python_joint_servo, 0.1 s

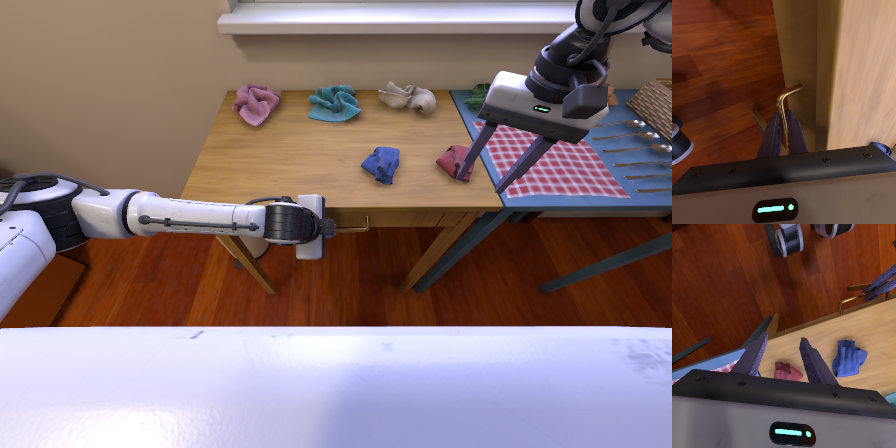R joints 112 56 -107 106 -78 88 -104, 443 -275 946, 0 0 -100, 46 89 0, 60. L joints 66 29 -100 112 33 -63 3, 453 14 737, 45 -27 -85, 88 0 47, 11. Torso joints 318. Base. Head 0 58. Camera 139 0 1272, 53 0 -85, 0 -100 0
right.servo_j([1.954, 0.972, -1.859, 1.850, -1.359, 1.543, -1.816])
right.gripper.move(0.060)
left.servo_j([1.160, 0.504, -1.751, 1.947, 0.572, -1.103, 0.058])
left.gripper.move(0.011)
torso.move(0.318)
base.move(0.000, 0.000, 0.000)
head.move(-0.001, 1.013)

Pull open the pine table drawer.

left.servo_j([1.161, 0.504, -1.751, 1.948, 0.572, -1.104, 0.058])
left.gripper.move(0.007)
